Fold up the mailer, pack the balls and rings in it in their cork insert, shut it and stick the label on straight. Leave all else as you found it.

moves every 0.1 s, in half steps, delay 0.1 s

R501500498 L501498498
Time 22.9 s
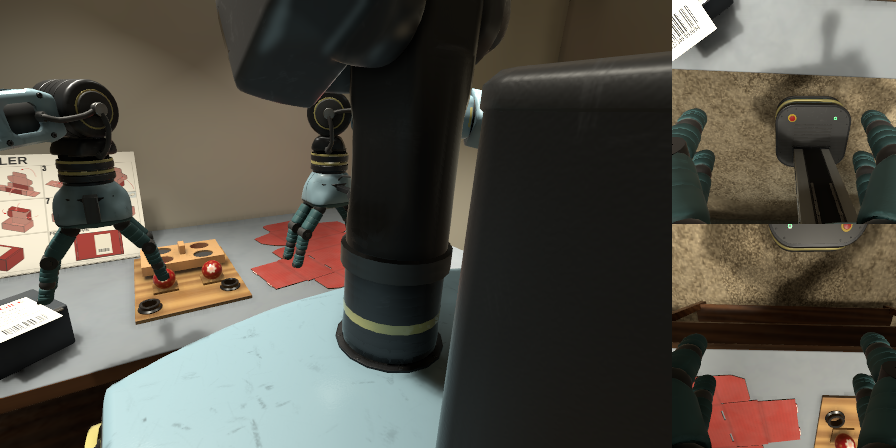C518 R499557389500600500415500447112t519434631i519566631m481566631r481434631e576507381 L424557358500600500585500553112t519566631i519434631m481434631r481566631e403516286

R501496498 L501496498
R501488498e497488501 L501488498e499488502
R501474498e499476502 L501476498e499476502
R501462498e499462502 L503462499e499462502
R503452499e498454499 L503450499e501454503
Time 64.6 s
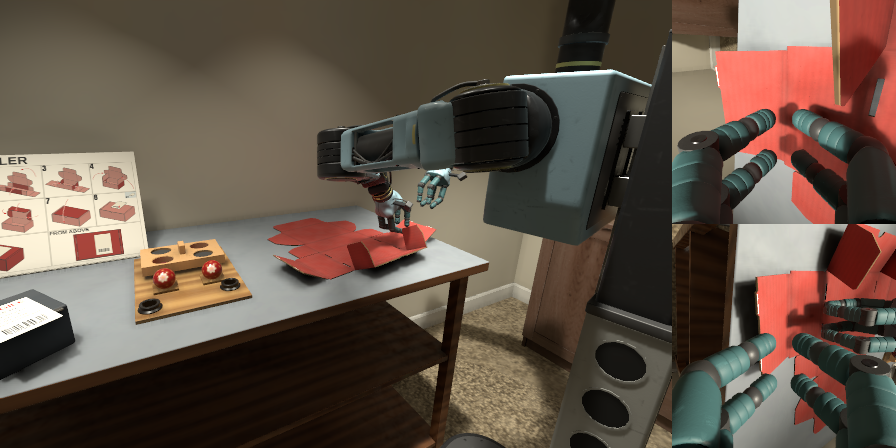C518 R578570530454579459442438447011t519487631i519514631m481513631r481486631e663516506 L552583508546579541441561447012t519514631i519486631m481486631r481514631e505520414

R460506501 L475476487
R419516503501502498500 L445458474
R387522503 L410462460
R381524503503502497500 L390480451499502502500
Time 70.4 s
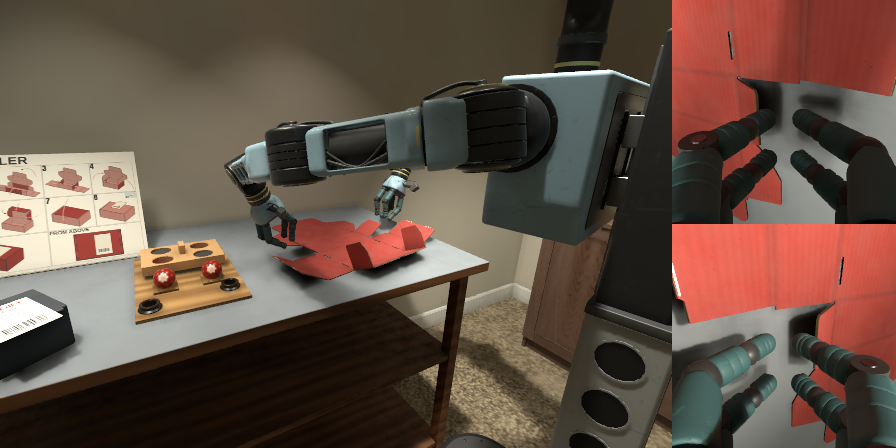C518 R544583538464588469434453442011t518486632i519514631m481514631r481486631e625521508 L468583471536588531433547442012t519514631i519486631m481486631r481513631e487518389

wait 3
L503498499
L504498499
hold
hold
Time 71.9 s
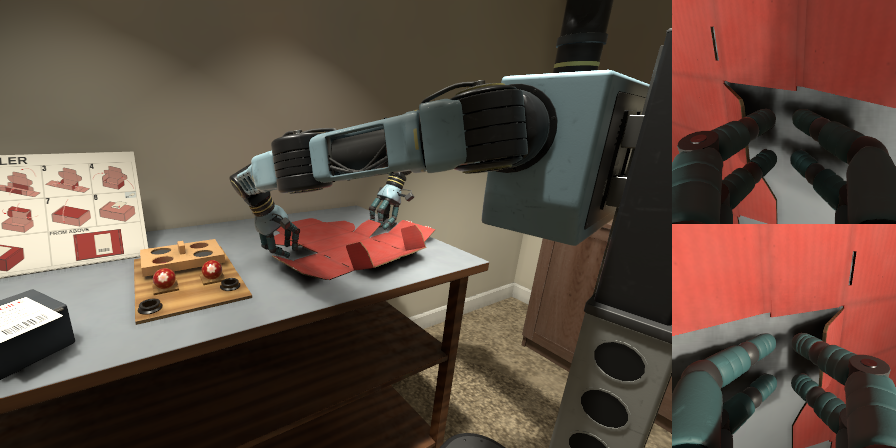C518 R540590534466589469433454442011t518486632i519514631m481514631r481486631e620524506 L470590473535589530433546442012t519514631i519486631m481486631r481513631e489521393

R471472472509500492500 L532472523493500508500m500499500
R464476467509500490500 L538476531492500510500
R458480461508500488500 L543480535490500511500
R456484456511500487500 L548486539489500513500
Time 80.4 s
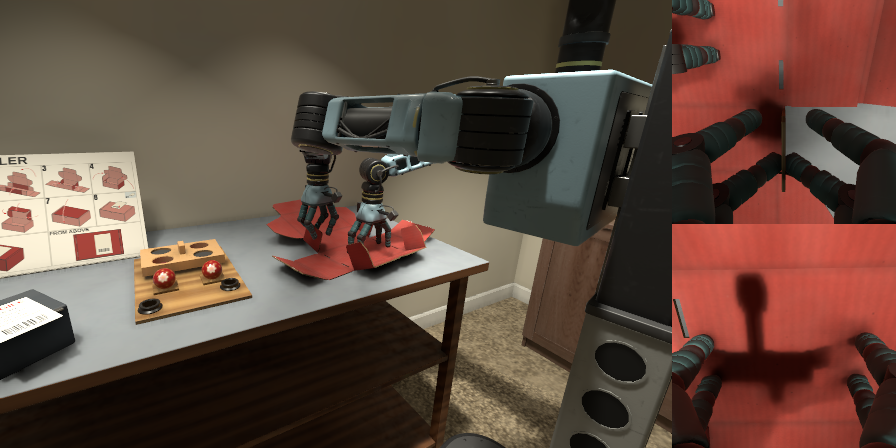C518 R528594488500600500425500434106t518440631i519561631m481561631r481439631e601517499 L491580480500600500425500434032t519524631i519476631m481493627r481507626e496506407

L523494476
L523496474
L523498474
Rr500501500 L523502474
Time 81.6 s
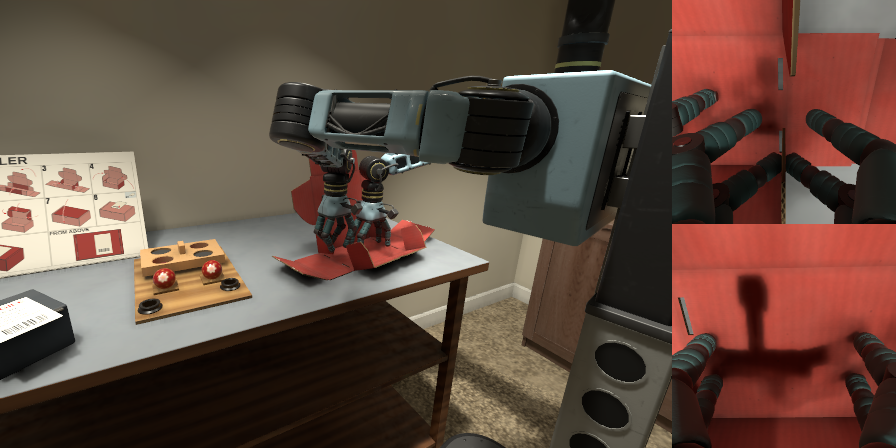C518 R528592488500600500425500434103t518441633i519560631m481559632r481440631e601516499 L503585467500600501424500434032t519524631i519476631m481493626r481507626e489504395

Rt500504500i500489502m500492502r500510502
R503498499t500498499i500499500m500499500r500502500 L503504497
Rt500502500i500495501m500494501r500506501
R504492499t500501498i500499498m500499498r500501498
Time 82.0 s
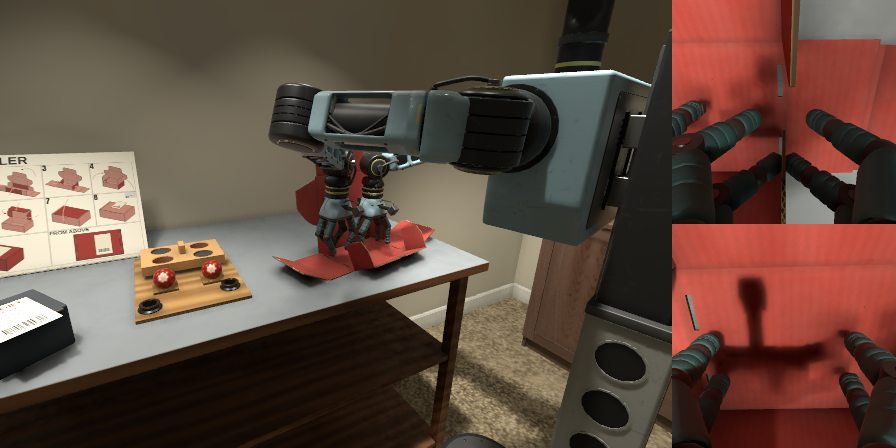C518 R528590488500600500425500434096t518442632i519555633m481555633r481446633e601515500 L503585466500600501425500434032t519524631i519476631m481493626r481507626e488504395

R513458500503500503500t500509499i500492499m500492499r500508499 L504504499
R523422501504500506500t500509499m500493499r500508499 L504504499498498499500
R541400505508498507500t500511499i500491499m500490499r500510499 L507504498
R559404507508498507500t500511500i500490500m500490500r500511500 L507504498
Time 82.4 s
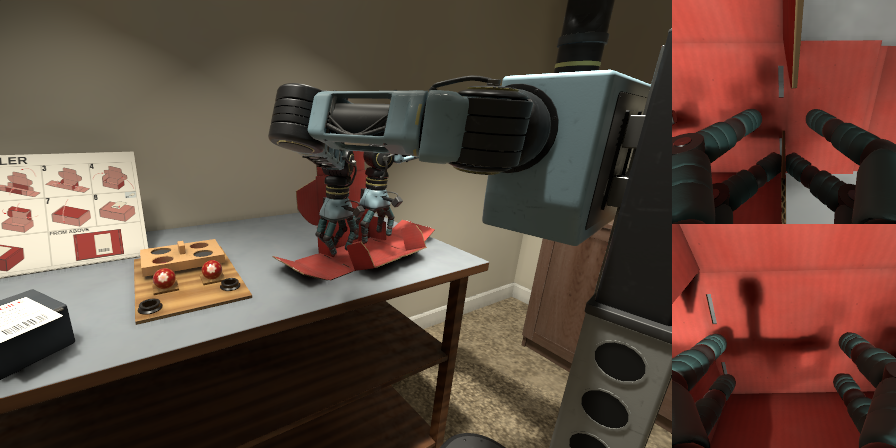C518 R530581488497600502425500434082t518450631i519548632m481548632r481452631e604511502 L504586466500600500425500434032t519524631i519476631m481493626r481507626e488504395

R583432510508500507500t500512500i500489500m500489500r500511500 L507504498
R599470512506500506500t500512500i500489500m500489500r500512500e596472534 L504504499500500500500
R595514512507500504500t500512500i500489500m500489500r500512500
R577546508507500504500t500512500i500488500m500488500r500512500
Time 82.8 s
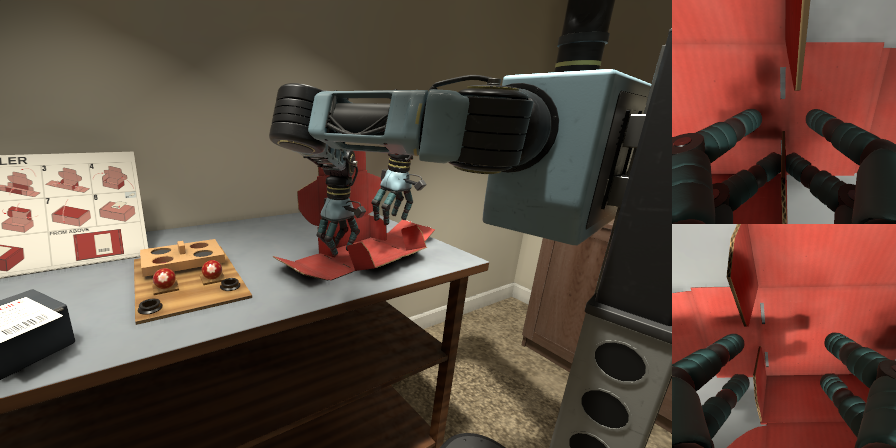C518 R545571490492599508425499434057t518464631i519537631m481537631r481465631e619504509 L504586466500600500425500434032t519524631i519476631m481493626r481507626e489504395

R547554503t500503499i500496499m500496499r500504499
R521544501t500510498i500484496m500484496r500516496
R506524500t500503500i500495499m500495499r500505499
R503512499t500511498i500484496m500484496r500516496
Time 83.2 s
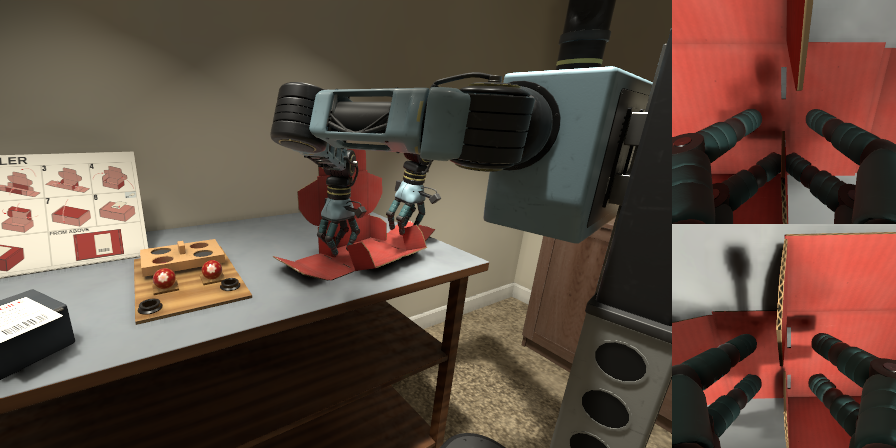C518 R552579491491599510425500434035t518474630i519525630m481525630r481476630e627506511 L504586466500600500425500434032t519524631i519476631m481493626r481507626e489504396

Rt500499501i500502501m500502501r500497501
R501500498r500495502
Ri500507502m500507502
Rt500507500i500495501
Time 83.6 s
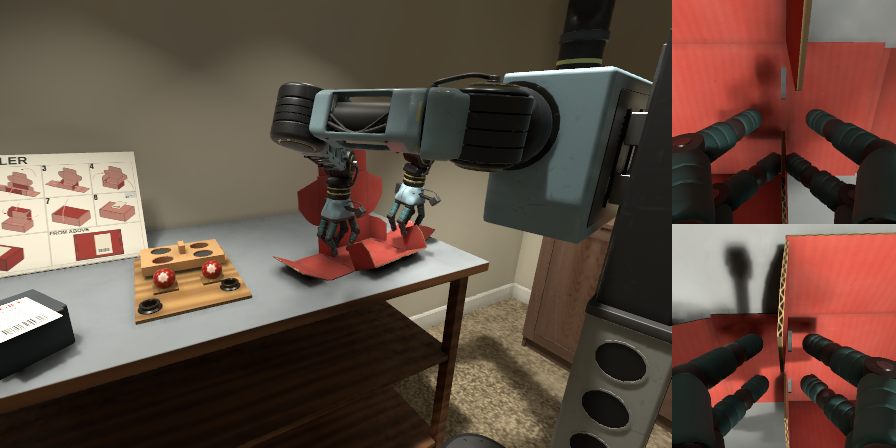C518 R553580491491599510425500434031t518476631i519523630m481522630r481478630e627507511 L504586466500600500425500434032t519524631i519476631m481493626r481507626e489504396

Rt500512501i500487496
Rr500499500
Rt500513499i500487496
Ri500488495
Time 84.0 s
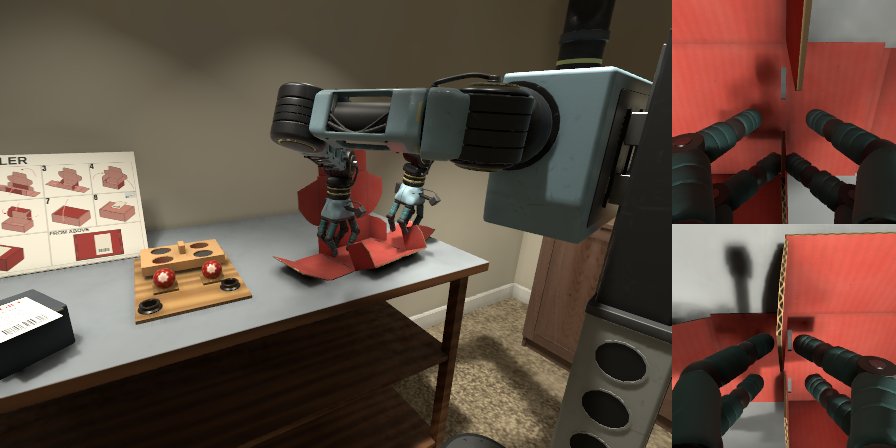C518 R553580491491599510425500434011t518486632i519513628m481525631r481475631e627507511 L504586466500600500425500434032t519524631i519476631m481493626r481507626e489504396

Ri500488494
Rt500504499i500488494
Rt500506498i500489494
Rt500509497i500489494
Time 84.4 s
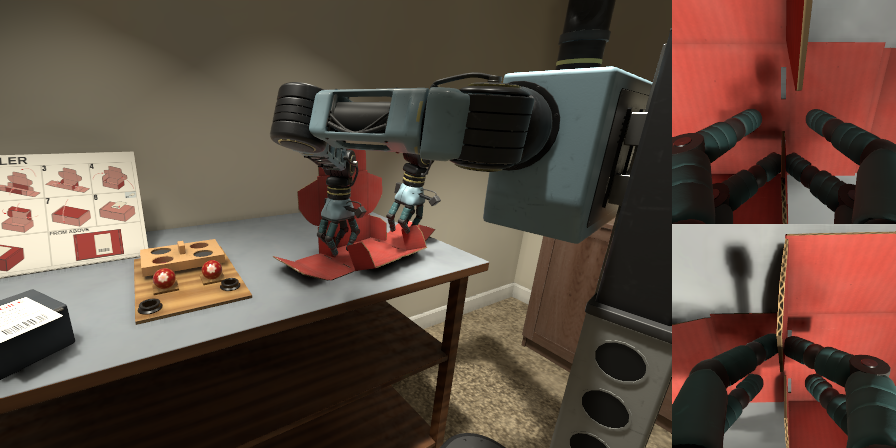C518 R553580491491599510425500434000t518491631i519506625m481525631r481475631e627507511 L504586466500600500425500434032t519524631i519476631m481493626r481507626e489504396

Rt500512495i500489494
Rt501514494
Rt501516492
Rt500517491
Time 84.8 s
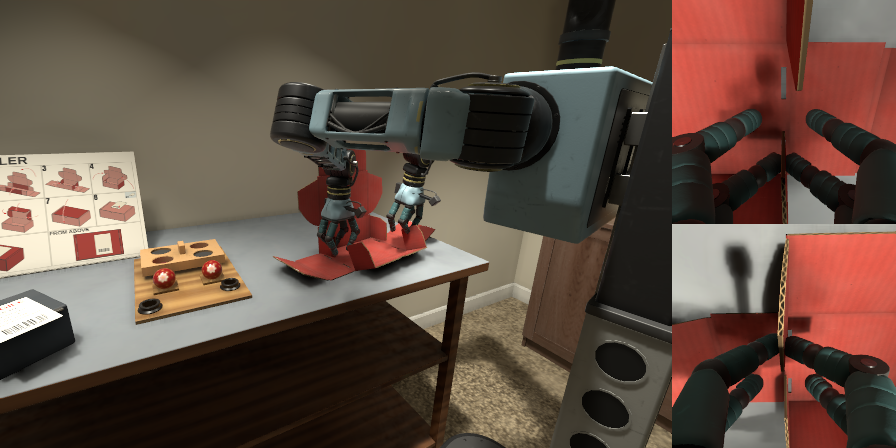C518 R553580491491599510425500434000t519493631i519507626m481525631r481475631e627507511 L504586466500600500425500434032t519524631i519476631m481493626r481507626e489504396

hold
hold
hold
hold
R499498497
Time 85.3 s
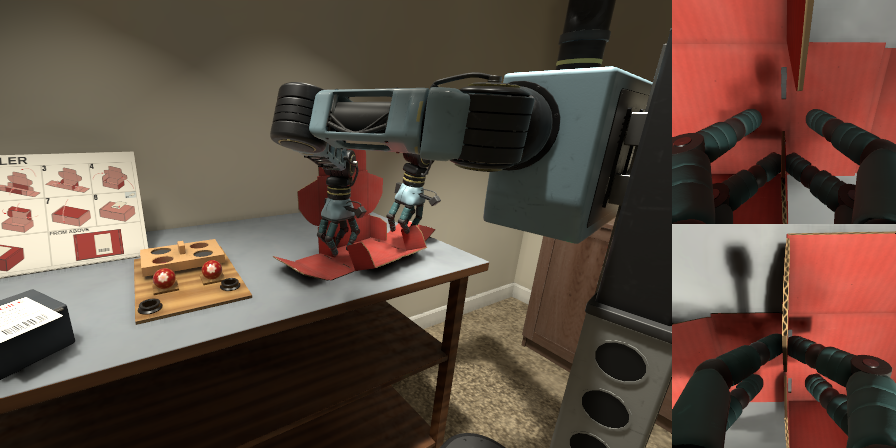C518 R553580491491599510425500434000t519495630i519508626m481525631r481475631e627507511 L504586466500600500425500434032t519524631i519476631m481493626r481507626e489504396

hold
hold
hold
R497504497
R495506496502498501500 L499504496
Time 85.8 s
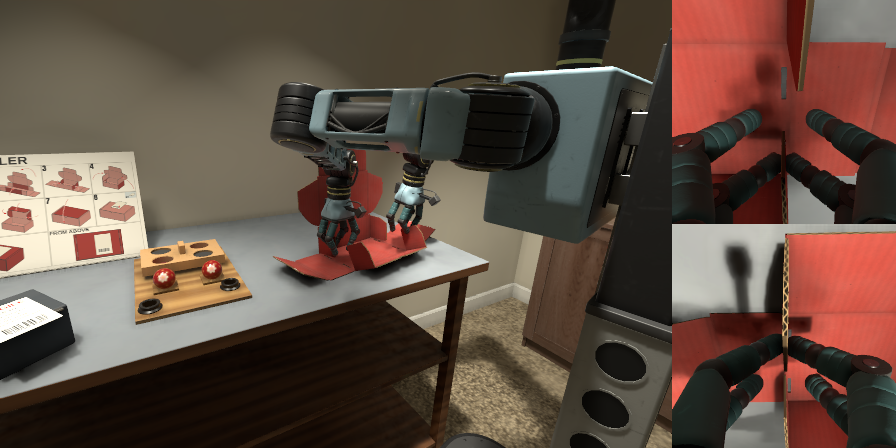C518 R552580491491599510425500434000t519495630i519508626m481525631r481475631e627507511 L504586466500600500425500434032t519524631i519476631m481493626r481507626e489504396

R491506501
R486506510 L497506495
R484508518
R483510520 L501504498500498500500
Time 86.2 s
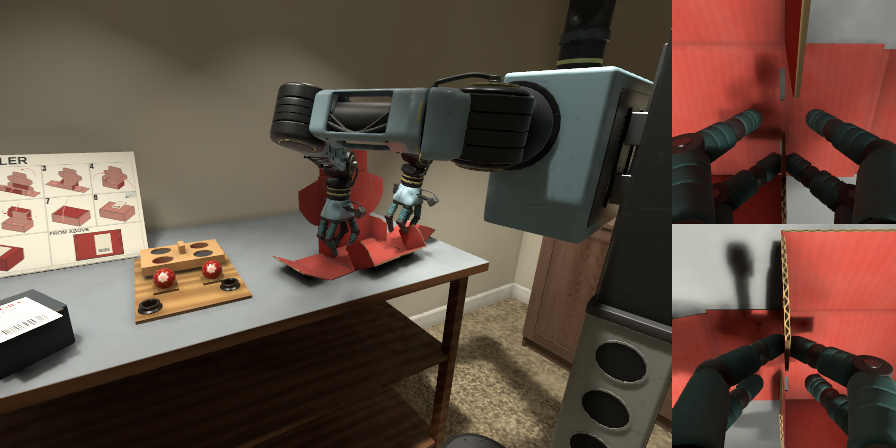C518 R551580491491599511426501433000t519495630i519509626m481525631r481475631e626507510 L504586465500600500425500434032t519524631i519476631m481493626r481507626e488504395

R482512522
R481514519
R484518518
R484518518
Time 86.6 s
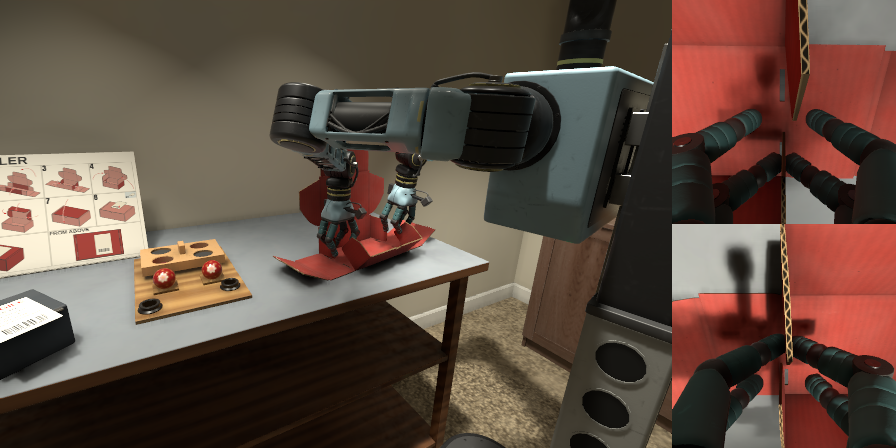C518 R548582495491599511426501433000t519496629i519509626m481525631r481475631e623508510 L504586465500600501426500433032t519524631i519476631m481493626r481507626e488504395

R486520517
R486522517
R487524515
R489526513
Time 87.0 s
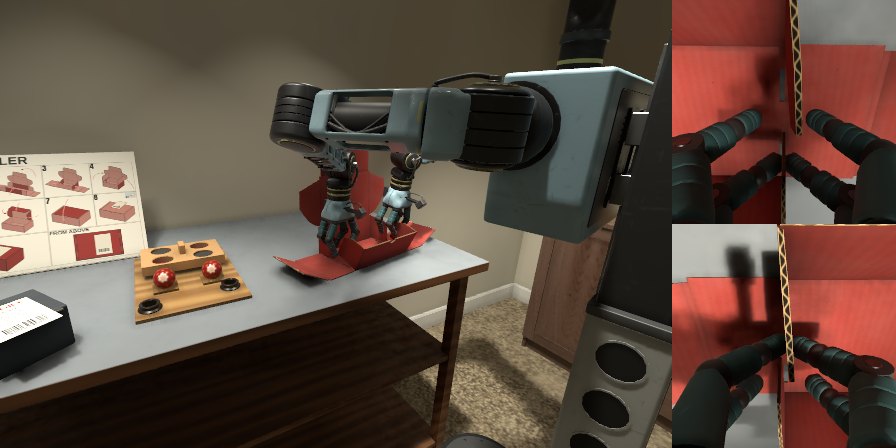C518 R545585498491599511426501433000t519497629i519510627m481525631r481475631e621509509 L504586465500600501426500433032t519524631i519476631m481493626r481507626e488504395

R490528511
R493528508
R496520505
R499512502
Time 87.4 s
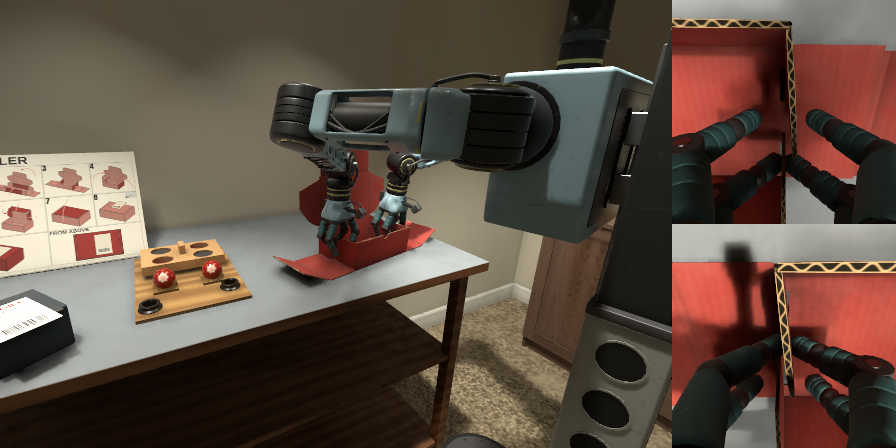C518 R543589500491599511426500433000t519497629i519510627m481525631r481475631e619512508 L504586465500600501426500433032t519524631i519476631m481493626r481507626e488504395

hold
hold
hold
Rt500495502m500495502r500505502
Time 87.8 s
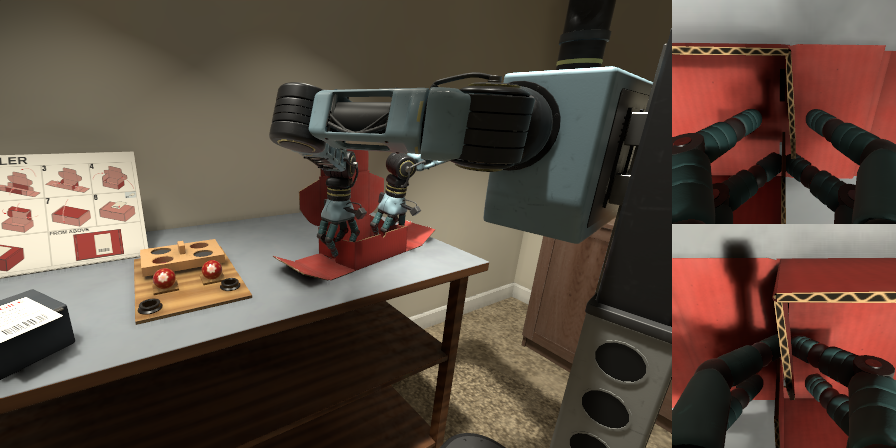C518 R542590500491599511426500433000t519497629i519511627m481525631r481475631e619512508 L504586465500600501426500433032t519524631i519476631m481493626r481507626e488504395

Rt500493503m500487497r500513497
Rt499491503
Rt499497501m500487496r500513496
Rt499505498m500488495r500513495
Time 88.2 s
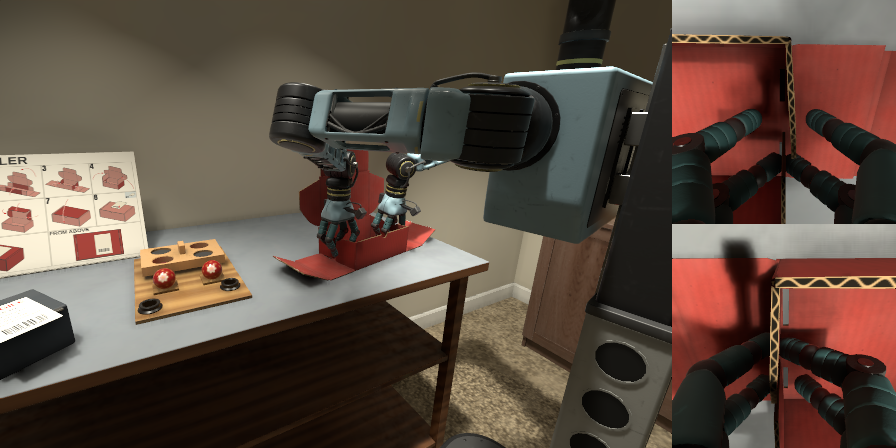C518 R542590500491599511426500433000t518487633i519502623m481515629r481485630e619512508 L504586465500600501426500433032t519524631i519476631m481493626r481507626e488504395

Rt500514495m500488495r500512495
Rt500519492m500488494r500512494
Rt501520491m500488494r500512494
hold
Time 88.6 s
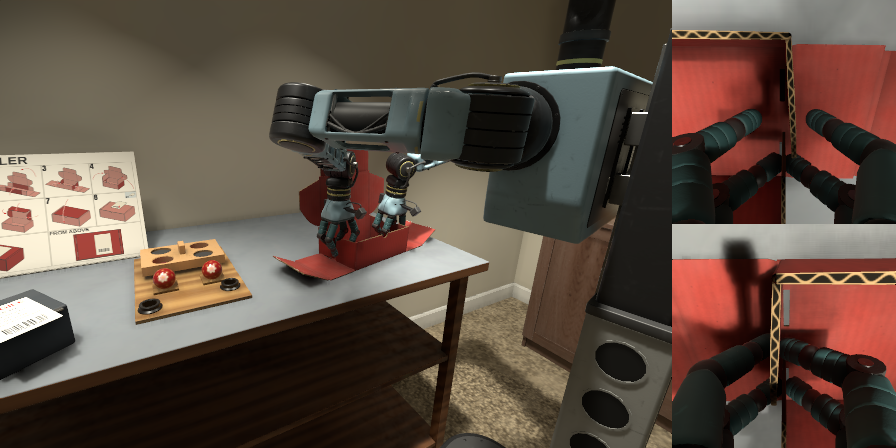C518 R543590500491599511426501433000t518490632i519503623m481507626r481492627e619512508 L504586465500600501426500433032t519524631i519476631m481493626r481507626e488504395

Rt501506498
Rt500508497i500490495
Rt500511496
Rt500515493
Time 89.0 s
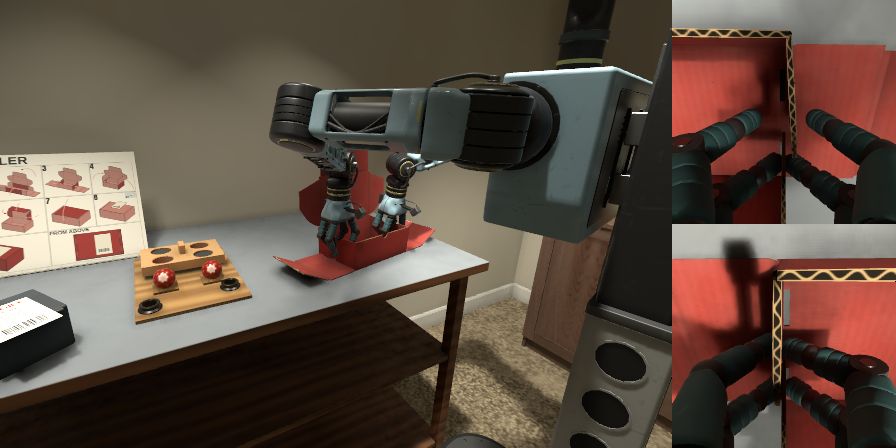C518 R543590501491599511426501433000t519490632i519504624m481507626r481493627e619512508 L504586465500600501426500433032t519524631i519476631m481493626r481507626e488504395

Rt500518490
Rt500521489 Lt500506502i500494502m500502501r500498501
Lt500520503i500481503m500480508r500520508
Lt500530502i500469502m500461508r500539508
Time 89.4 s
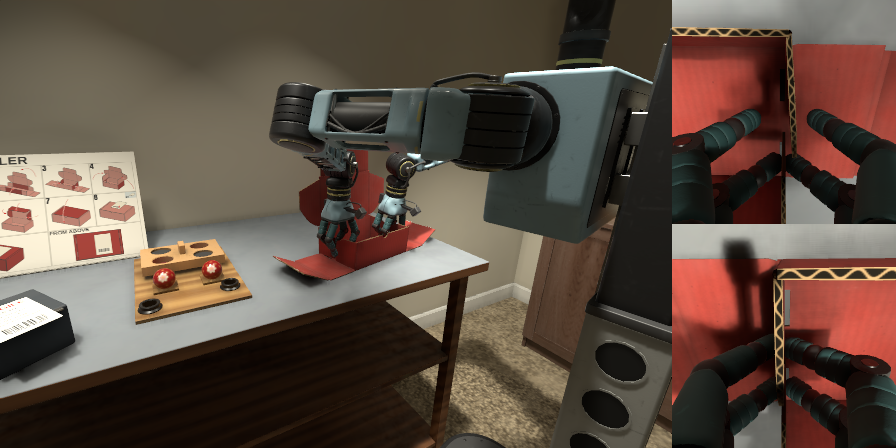C518 R543590501491599511426501433000t518493631i519506624m481507626r481493627e619512508 L504586465500600501426500433037t519527632i519474632m481492627r481508627e488504395

Lt500535498i500467499m500445503r500555503
Li500472497
Lt500514497i500483497m500471496r500529496
hold
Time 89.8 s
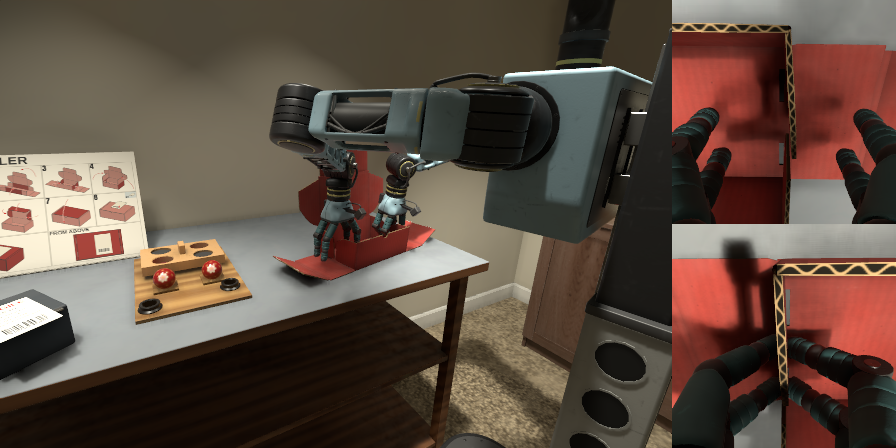C518 R543590501491599511426501433000t518495630i519508625m481507626r481493627e619512508 L504587465500600500426500433107t519563632i519439633m481443634r481557633e488504395

hold
L499454497506500494500t500495500i500505499m500504499r500496499
L494412494514500483500t500488500i500511499m500511499r500489499
L474392477524500472500t500488500i500511500r500489500
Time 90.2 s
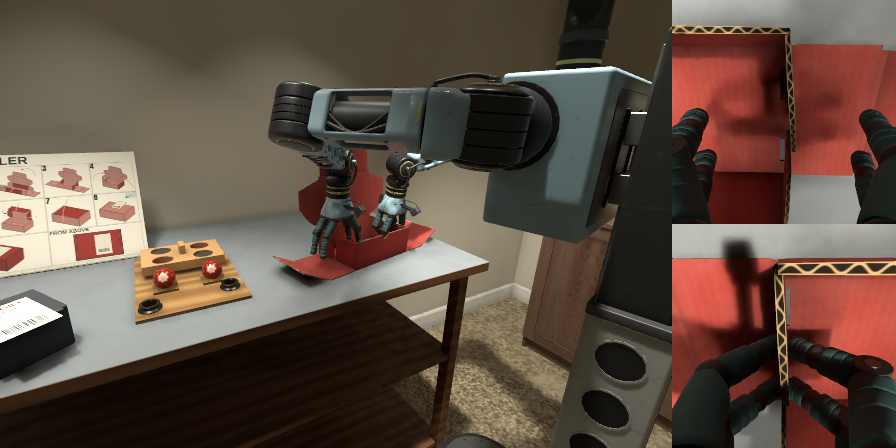C518 R543590501491599511426501433000t518495630i519508625m481507626r481493627e619512508 L504583465502600502426503433110t519563631i519437631m481437632r481563631e488504394

L452408455531502464500t500489500i500511500m500511500r500489500
L427442434536502459500t500489500i500512500m500511500r500488500
L410474420537500457500t500488495i500511499m500512497r500489498
R501502498 L400494413537500457500t500493497i500511494m500511494r500490494
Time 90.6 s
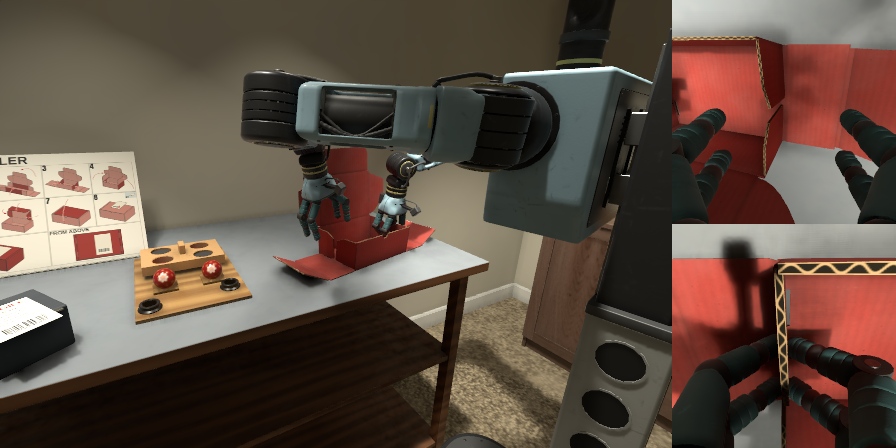C518 R543590501491599511426501433000t518495630i519508625m481507626r481493627e619512508 L495568458524595521429532437081t519548631i519450631m481450631r481549631e482501374

R502504501 L402506413536500459500t500496495i500505498m500505497r500495497
R502506501 L421534428527500469500t500499500i500502501m500503500r500497500
R502508501 L443566448517500480500t500495498i500506503m500507500r500493500
R502510501 L475590475t500500499i500502497m500501498r500499498
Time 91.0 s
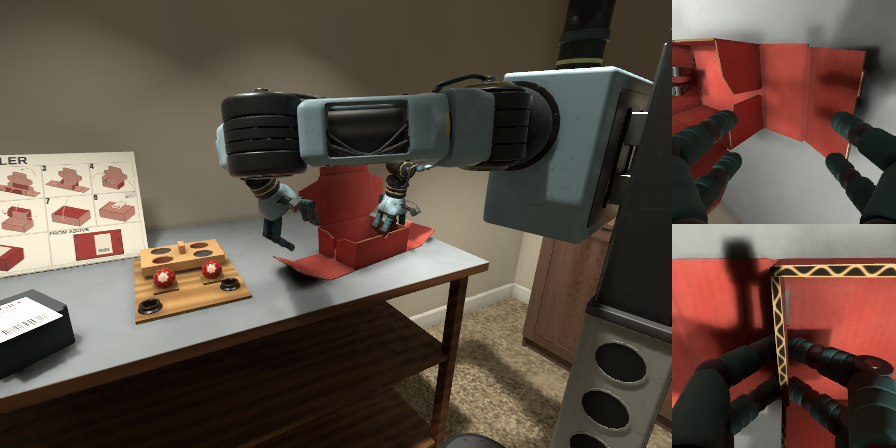C518 R542590500491599511426501433000t518495630i519508625m481507626r481493627e619512508 L480571444544581539440559446068t519541627i519457630m481458628r481542628e482508353

R502510501 L499594497
R502510501 L526572523
L548542541
L554516547i500499499
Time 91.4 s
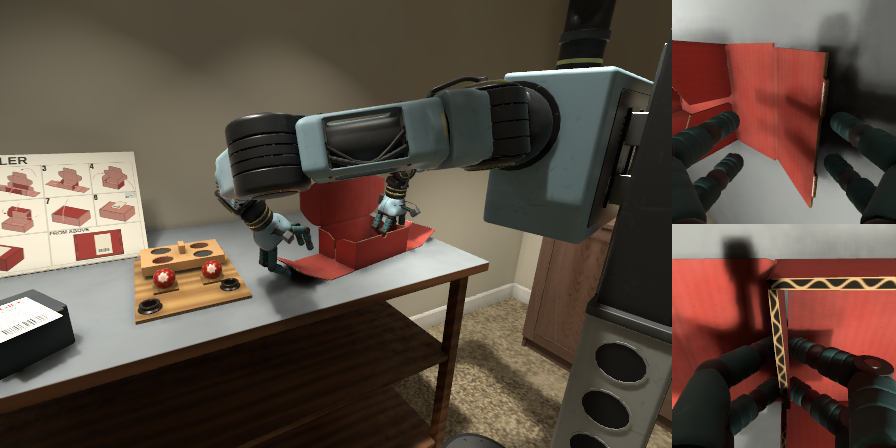C518 R542591500491599511426501433000t518495630i519508625m481507626r481493627e619513508 L480585444546579541441562448066t519541626i519460626m481459626r481541626e482515355

L551502544502498501500e496496526
Re496500499 L544492538503498497500e496494520
L538484531506500496500e498496512
L529468526506500494500
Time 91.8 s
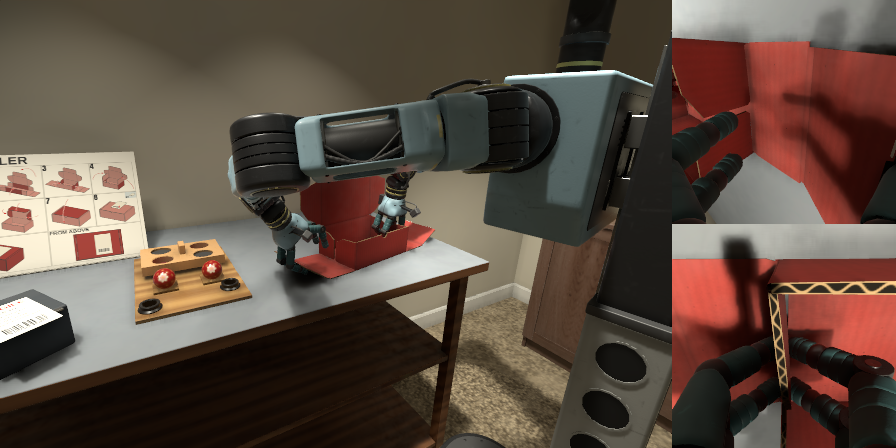C518 R542591500491599511426501433000t518496630i519509625m481507626r481493627e619513508 L488586452547578542442563448067t519542626i519459626m481459626r481542626e482515360

L526456523t500499500
L525446521504500495500
L527442521504500495500r500498500
L531440527506500494500
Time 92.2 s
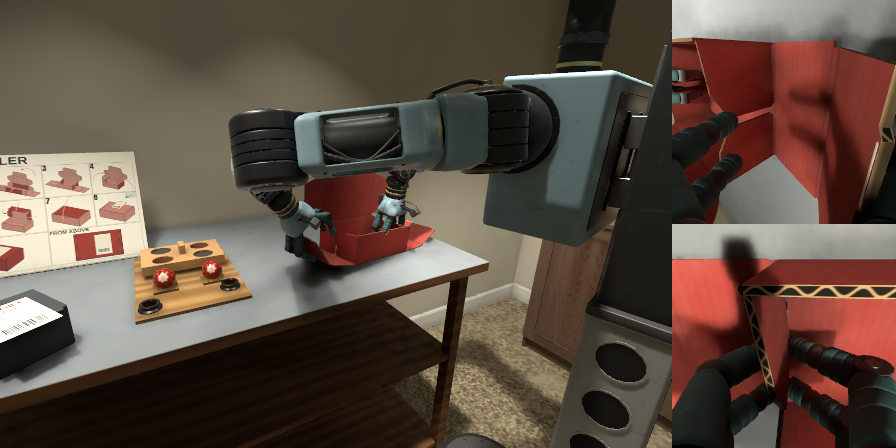C518 R542591500491599511426501433000t518496630i519508625m481507626r481493627e619512508 L493578456549575544444566450067t519542626i519459626m481459626r481542626e482513360

L536440533507500492500t499498500
L544444540506502494500
L551452544504502495500r500498500
L561460552503500497500t500498500
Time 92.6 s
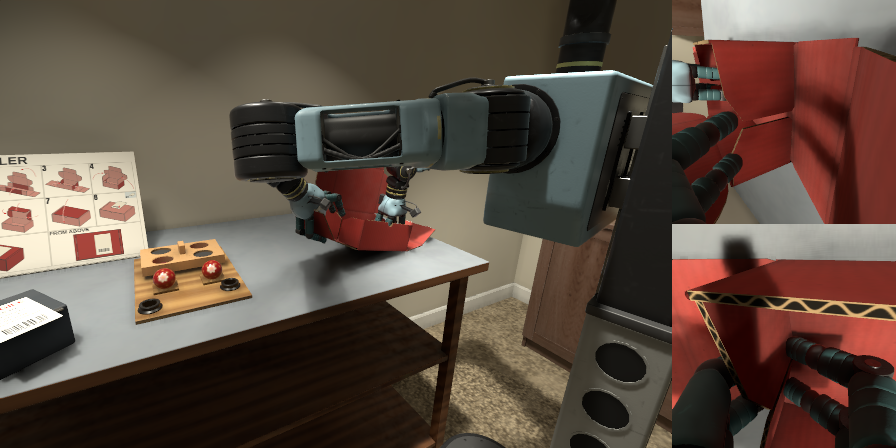C518 R542591501491599511426501433000t518496630i519508624m481506625r481492627e619512508 L499568461552572546446569452067t518542626i519459626m481459626r481542626e481511362

L561470552r500496499
Rt501498500 L517478512497500501500
Rt502498500 L463480465494500506500t500496500
Rt502498499 L419486425490500511500r500496500
